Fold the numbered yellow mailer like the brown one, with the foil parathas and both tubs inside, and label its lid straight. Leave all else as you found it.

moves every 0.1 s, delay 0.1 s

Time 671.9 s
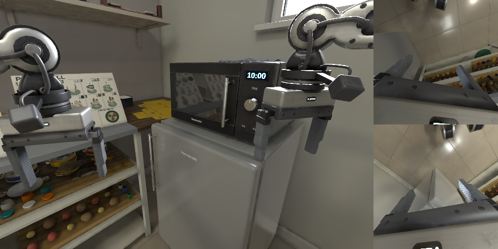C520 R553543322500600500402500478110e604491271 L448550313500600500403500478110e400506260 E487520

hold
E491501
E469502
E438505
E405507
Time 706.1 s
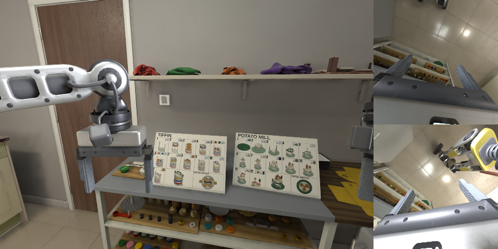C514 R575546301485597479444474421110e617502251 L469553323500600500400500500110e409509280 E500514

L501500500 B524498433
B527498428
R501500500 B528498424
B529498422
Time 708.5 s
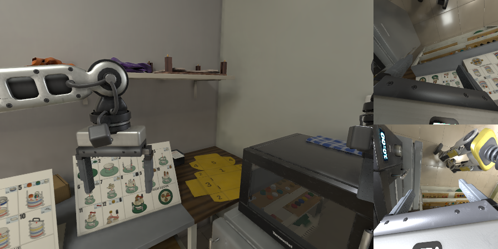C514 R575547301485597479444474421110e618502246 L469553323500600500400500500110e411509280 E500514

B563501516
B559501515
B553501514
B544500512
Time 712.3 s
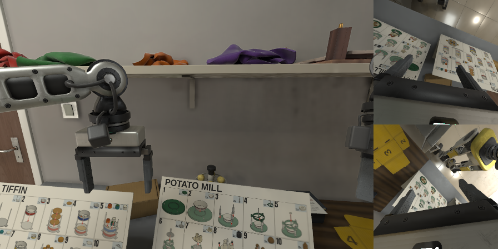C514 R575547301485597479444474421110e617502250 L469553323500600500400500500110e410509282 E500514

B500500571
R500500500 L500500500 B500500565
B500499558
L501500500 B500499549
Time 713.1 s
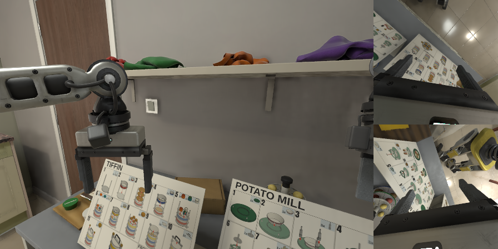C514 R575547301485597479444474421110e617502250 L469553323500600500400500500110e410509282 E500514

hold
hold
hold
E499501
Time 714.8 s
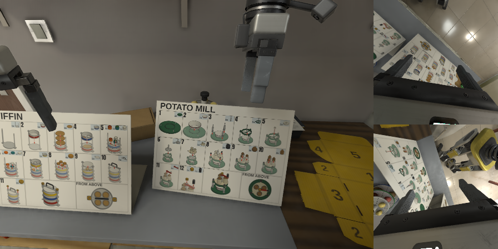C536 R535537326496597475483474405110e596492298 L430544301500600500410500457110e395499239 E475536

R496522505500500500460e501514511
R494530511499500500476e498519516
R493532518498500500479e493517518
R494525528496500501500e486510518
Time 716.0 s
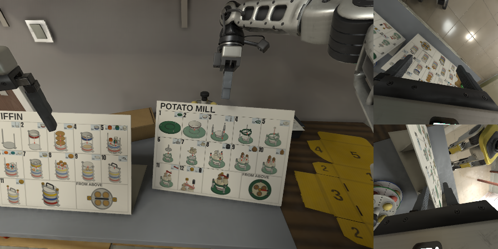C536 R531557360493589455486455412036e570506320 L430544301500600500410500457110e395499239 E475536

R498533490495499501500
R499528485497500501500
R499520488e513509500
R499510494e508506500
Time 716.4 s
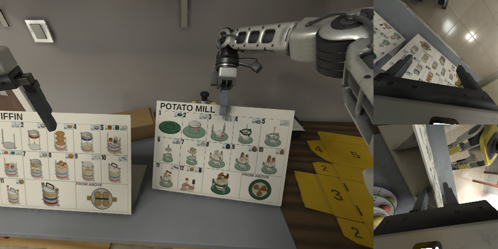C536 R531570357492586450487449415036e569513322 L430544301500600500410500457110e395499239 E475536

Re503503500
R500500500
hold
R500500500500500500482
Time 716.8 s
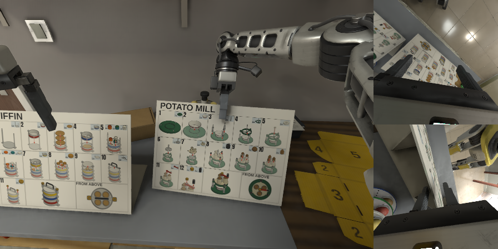C536 R530572356492586450487449415036e571514322 L430543301500600500410500457110e395499239 E475536

R500500501
R500500501500500500479
R500501501
hold
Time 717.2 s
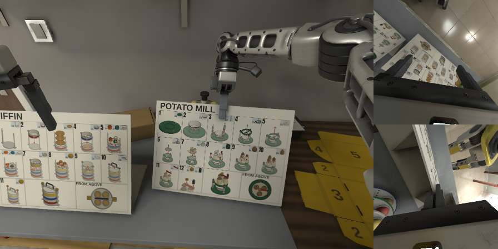C536 R530572357492586450487449415003e571514322 L430543301500600500410500457110e395499239 E475536

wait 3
R500499500
R500497501
R500494500
R500492499
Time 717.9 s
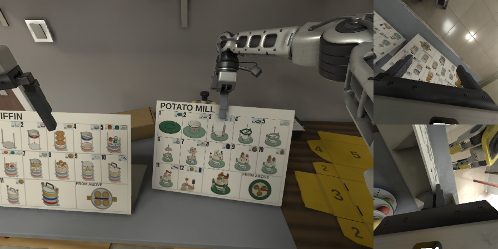C536 R530572357492587451487450414003e571514322 L430543301500600500410500457110e395499239 E475536

R500490499
R500491500
R499491500
R499493500
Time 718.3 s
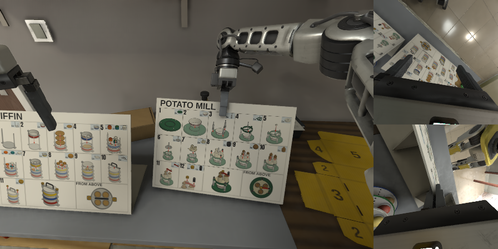C536 R531569357492587451487450414003e571513322 L430543301500600500410500457110e395499239 E475536

R499495499498500500500
R500498499
hold
hold
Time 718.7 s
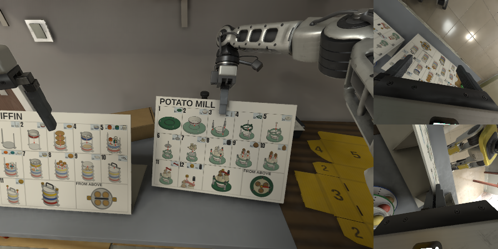C536 R530568357493586450487450415003e571513322 L430543301500600500410500457110e395499239 E475536

hold
R500497499
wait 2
R500497498498499501500
R499493495498496501500
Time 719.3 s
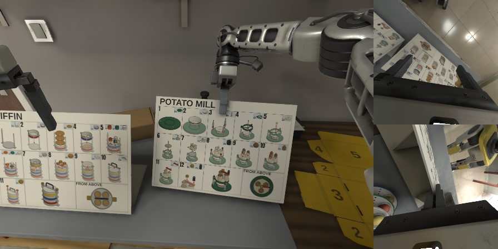C536 R530568357493586450487450415003e571513322 L430543301500600500410500457110e395499239 E475536

R497489491499493500500
R495490485499489500500
R494494480499486500500
R493497479498484501500
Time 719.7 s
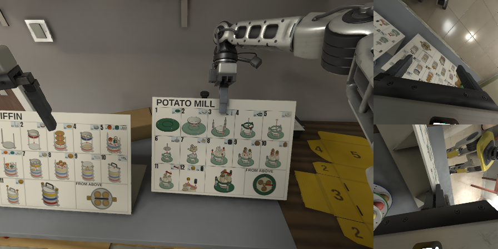C536 R529565353498586450496450414003e571511321 L430543301500600500410500457110e395499239 E475536

R492497479498482501500
R492497481498482500500
R492498483499482500500
R491498485499483500500
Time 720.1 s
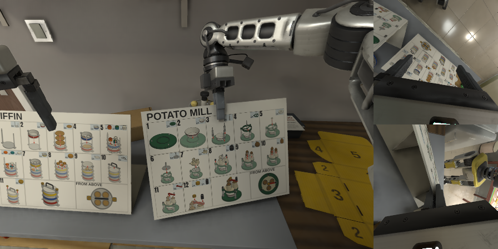C536 R526565344511586450519449416003e571509321 L430543301500600500410500457110e395499239 E475536

R491498486498483500500
R489498488498483500500
R488498489499482499500
R486498490499482499500
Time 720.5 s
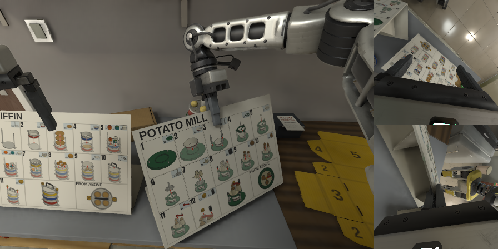C536 R522565339524586455541449424003e567507321 L430543301500600500410500457110e395499239 E475536

R486498492499482500500
R484498493498483500500e481494500
R483498495499483499500
R481498494499482499500
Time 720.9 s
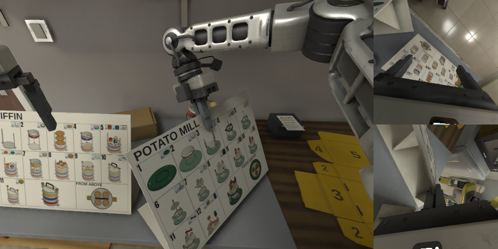C536 R516565335535586463561449439003e560506322 L430544301500600500410500457110e395499239 E475536

R480498492499482499500
R479498493499483499500
R479498495500483499500
R479499498500482499500
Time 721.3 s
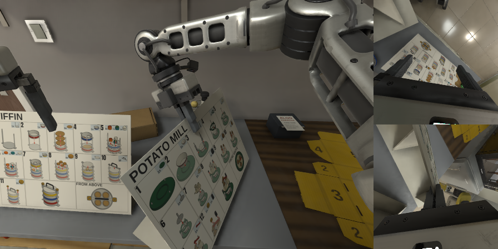C536 R507565332544586474575449458003e550505322 L430544301500600500410500457110e395499239 E475536

R479500500499482499500
R480502502499483499500
R482504503499483499500e479498494
R486507502500485499500e481495493
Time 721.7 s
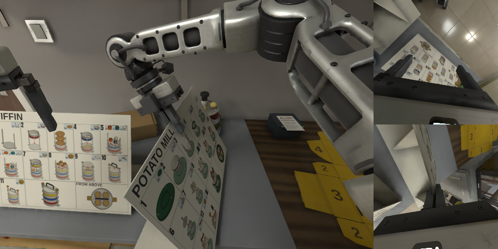C536 R498566332549586488584450480003e540505321 L430544301500600500410500457110e395499239 E475536

R489508501500489499500e486498495
R494507500500494498500e491502498
R498507500e495503499
R500505500
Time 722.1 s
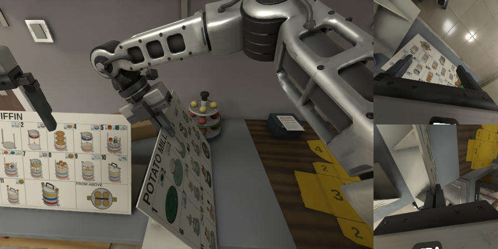C536 R493570333550587496586450495003e534505319 L430544301500600500410500457110e395499239 E475536

R500503499
hold
hold
R500499500
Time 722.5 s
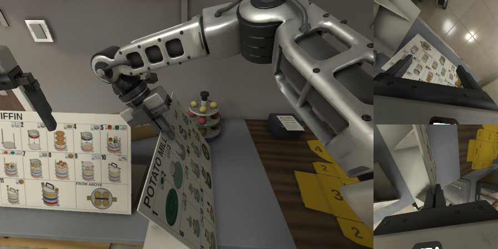C536 R493572333550586496586450495003e533505319 L430544301500600500410500457110e395499239 E475536

hold
R500501500501499500527
hold
R500499500500500499536
R496491500500500499500
R490482500
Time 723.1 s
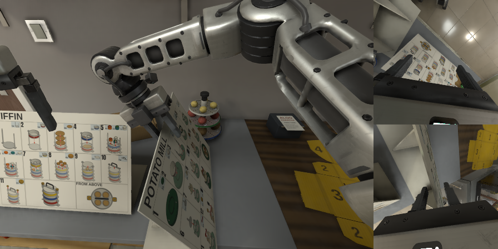C536 R493572333550586497586450495040e533505319 L430544301500600500410500457110e395499239 E475536

R484473501
R482468502
R494470506501501502500
R511476512503502505500
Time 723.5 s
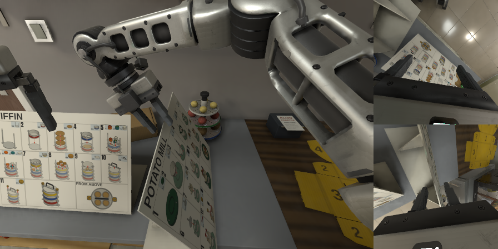C536 R487561334550586497586449495040e528502316 L430544301500600500410500457110e395499239 E475536

R530481519503503506500
R541486523503502506500
R543492523504502506500
R541497521504502506495
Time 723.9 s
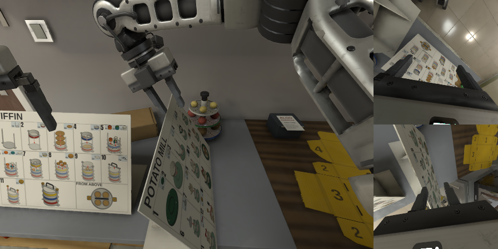C536 R497552341543590499590457491040e542497317 L430544301500600500410500457110e395499239 E475536

R540502521503502505500
R539506521503502504500e538502499
R537509520504502504500
R537511520504502504495
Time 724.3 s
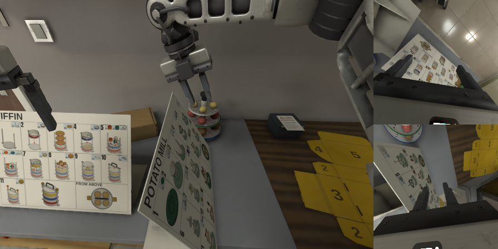C536 R515553350536593503593465486035e561497318 L430544301500600500410500457110e395499239 E475536

R538512520504502504500
R539513520504501505497
R538514519504501505500
R537515518504502504496
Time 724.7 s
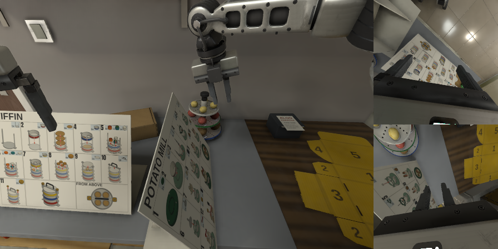C536 R532558359529595508594473481027e577502316 L430544301500600500410500457110e395499239 E475536

R537515516504502504500
R537516515504501504500
R536516513504501504500
R535516510504502504494
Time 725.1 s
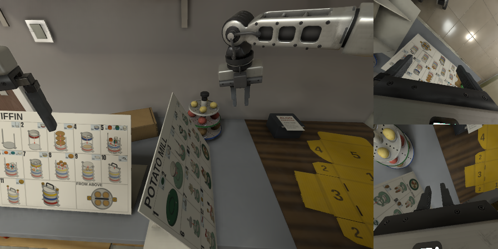C536 R548565366523596513595480478023e590509312 L430544301500600500410500457110e395499239 E475536

R536516508504502504500
R537516507504501503497e526523485
R538516507504501503500
R539518506504501502485
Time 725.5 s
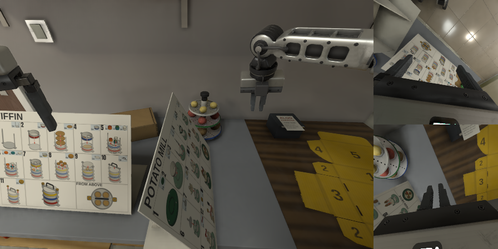C536 R564572370518597518596487475014e602517306 L430544301500600500410500457110e395499239 E475536

R538519506504501502500
R538521505504501502500
R538522505504501502500
R538523505504501502500
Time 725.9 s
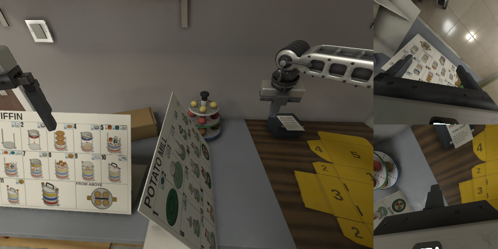C536 R581580373515596523596492473000e611525299 L430544301500600500410500457110e395499239 E475536

R536523505504501501500
R535524505504500501500
R533525505504500502500
R532527505503501502500
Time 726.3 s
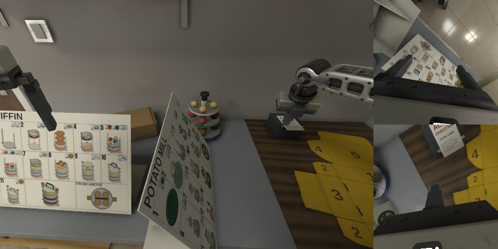C536 R597591375512595529596496472000e616531292 L430544301500600500410500457110e395499239 E475536

R530528505503501501500
R529528506504499501500
R527530506504498500500
R525531505503498499500
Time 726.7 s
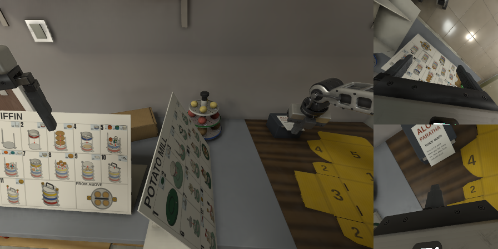C536 R610603378510594533596500471000e617533290 L430544301500600500410500457110e395499239 E475536

R519526505503499499500
R514520504502499499500
R507510502
R502503500501500500500
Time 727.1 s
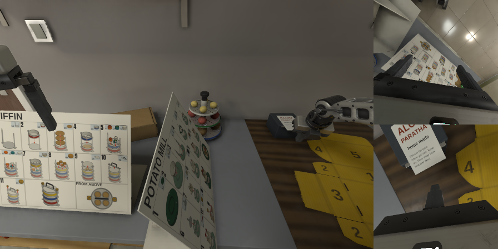C536 R619614380510592537596500474000e615534293 L430544301500600500410500457110e395499239 E475536

hold
hold
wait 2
R499500501
hold
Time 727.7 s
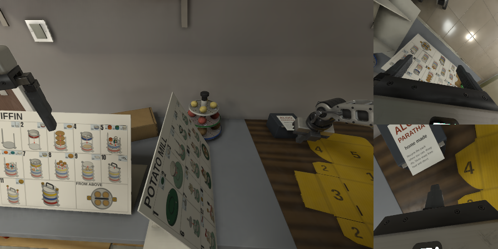C536 R619615380510592538596500474000e615534293 L430544301500600500410500457110e395499239 E475536

hold
hold
R503512507504497499500e497505504 Le500500500
R506524515509495498500e492508510
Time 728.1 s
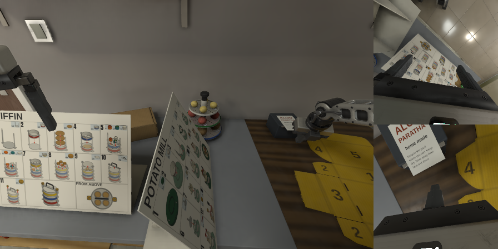C536 R619615380510592539597500474000e615534294 L430544301500600500410500457110e395499239 E475536

R506524521513494497500e490509513
R503515525515494497500
R501507521514495497500
R501503515510497498500
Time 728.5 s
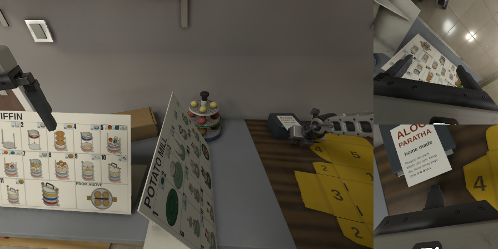C536 R621624389510582556598500483000e611538299 L430544301500600500410500457110e395499239 E475536

R500501508505499499500
R500500503
hold
hold
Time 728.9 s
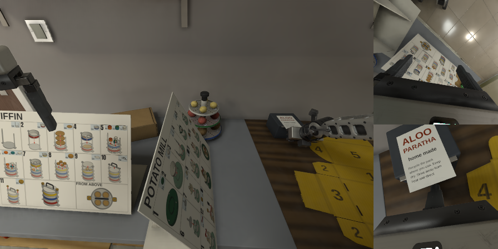C536 R621625393510578562599500484000e609539301 L430544301500600500410500457110e395499239 E475536

R500500500501500500500
R500500502
R501500505502500499500
R500500507503499499500
